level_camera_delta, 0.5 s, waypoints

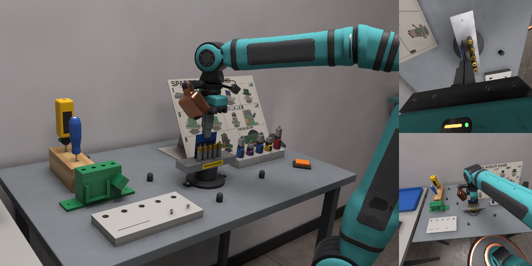R 44 325 1091, 0 100 0, 63 0 -78, 1. Camera 474, 2 29 96, 100 -7 0

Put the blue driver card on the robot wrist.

R500507501500500500499
